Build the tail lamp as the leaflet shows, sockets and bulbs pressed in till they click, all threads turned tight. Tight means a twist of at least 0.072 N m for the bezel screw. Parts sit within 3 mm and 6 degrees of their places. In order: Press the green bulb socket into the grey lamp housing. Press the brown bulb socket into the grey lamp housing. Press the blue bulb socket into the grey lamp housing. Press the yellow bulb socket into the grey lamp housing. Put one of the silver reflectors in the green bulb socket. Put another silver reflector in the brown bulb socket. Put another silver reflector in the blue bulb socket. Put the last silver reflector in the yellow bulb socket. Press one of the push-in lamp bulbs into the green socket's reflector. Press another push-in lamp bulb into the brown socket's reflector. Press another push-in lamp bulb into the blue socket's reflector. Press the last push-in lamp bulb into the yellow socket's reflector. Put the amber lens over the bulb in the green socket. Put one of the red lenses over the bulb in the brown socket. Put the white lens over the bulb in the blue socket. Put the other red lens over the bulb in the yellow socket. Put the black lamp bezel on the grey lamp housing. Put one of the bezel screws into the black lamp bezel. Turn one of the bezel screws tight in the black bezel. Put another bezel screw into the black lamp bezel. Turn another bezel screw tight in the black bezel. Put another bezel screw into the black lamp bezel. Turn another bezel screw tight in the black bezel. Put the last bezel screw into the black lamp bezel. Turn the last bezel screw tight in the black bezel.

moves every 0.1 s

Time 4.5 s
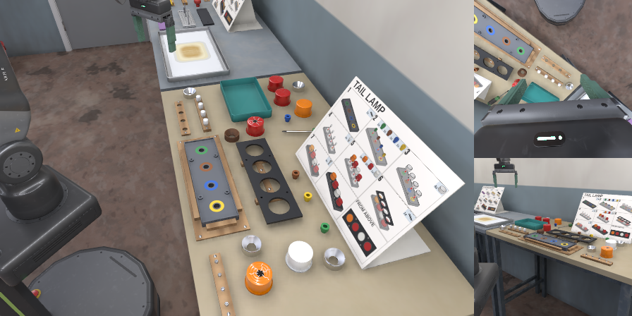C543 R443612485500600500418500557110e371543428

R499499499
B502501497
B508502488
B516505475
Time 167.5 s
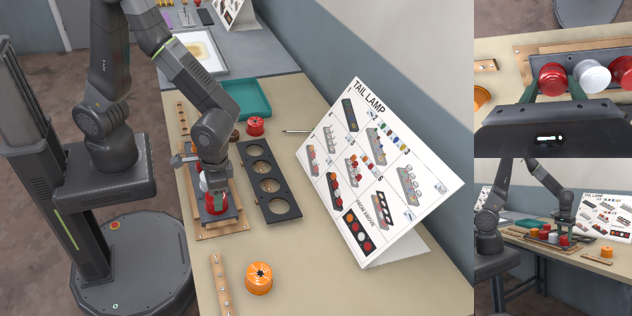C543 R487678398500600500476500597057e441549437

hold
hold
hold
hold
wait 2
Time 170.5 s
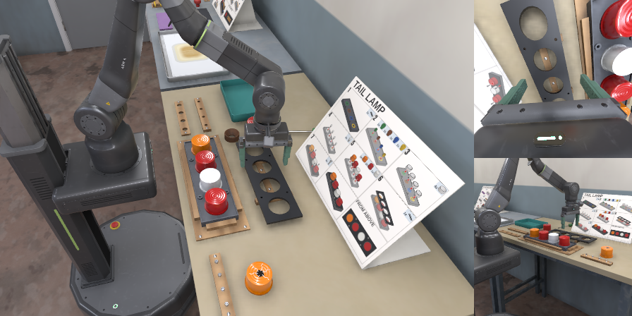C543 R520672425500600500401500490110e453553449

R508514507501485500500
R504514504501488500500
R501508502500493499500
hold
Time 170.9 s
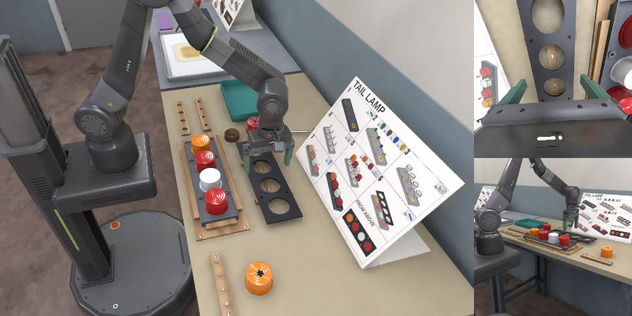C543 R522677426500600500403500475110e457556449

hold
R499499500
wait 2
R498499500
hold
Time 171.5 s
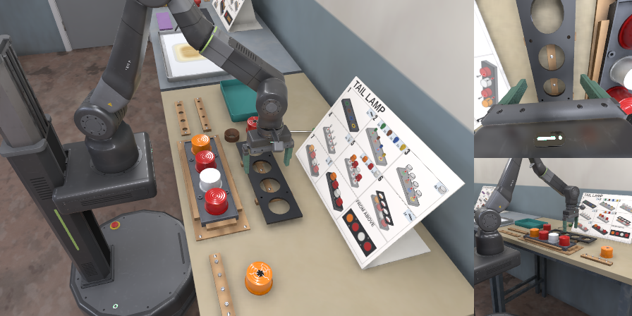C543 R522676426500600500403500475110e457556449

hold
hold
R499508500
R499516501
R500518501
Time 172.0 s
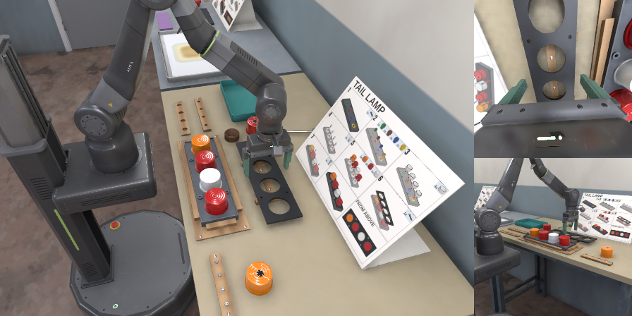C543 R522681426500600500403500475110e459557449

R500516501
R499513500
R498510500
R498505500
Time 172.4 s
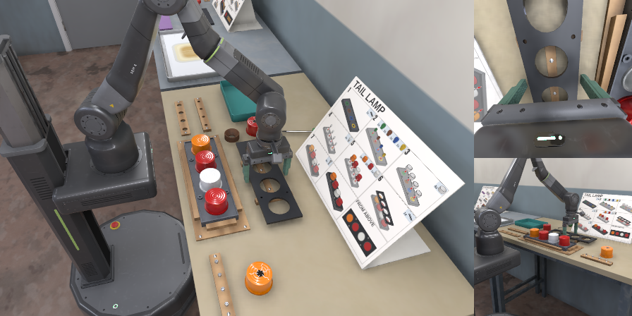C543 R522687426500600500403500475110e463560449

hold
hold
R499499501500500500482
hold
hold
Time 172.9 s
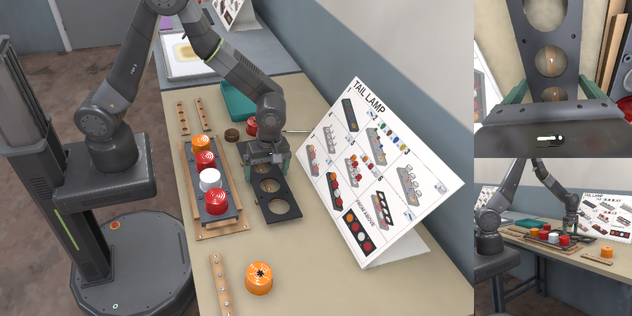C543 R522687426500600500403500475099e463560449

hold
hold
hold
hold
R499499500500500500490
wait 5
R498486500
R495471500
